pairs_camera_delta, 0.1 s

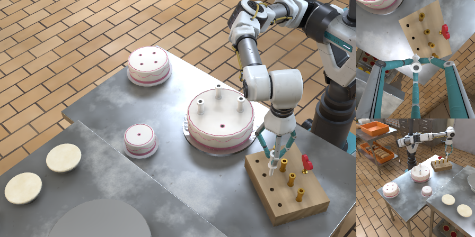R 280 115 1292, 6 67 74, 79 42 -45, 15, tips 0 -13 199, 13 8 199, -12 7 199. Base. Camera 1292, -6 -67 -74

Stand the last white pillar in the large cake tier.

position x=-30 y=-46 z=+41 rotation rx=+0.3 ry=+0.2 rz=-0.1 grip=-14 thumb thumb_x=+0 thumb_y=+12 thumb_z=-4 index index_x=-16 index_y=-9 index_z=-6 middle middle_x=+16 middle_y=-9 middle_z=-6 | base forward=+0 left=+0 turn_left=+0.0
